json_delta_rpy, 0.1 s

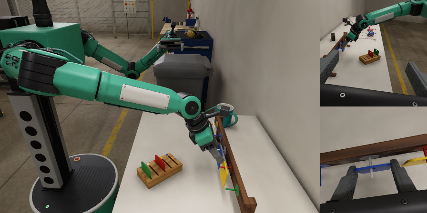R 814 -431 101, 56 0 -83, -1 -100 -1, 54. L 632 84 323, -1 -100 -7, -100 1 -6, 110. Camera 665 -963 550, -7 88 -47, 100 8 0

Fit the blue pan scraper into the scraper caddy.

{"right": {"position": {"x": -0.8, "y": 0.5, "z": -0.2}, "rotation": {"roll": 0.0, "pitch": -0.4, "yaw": 0.0}, "grip": 0.43}}
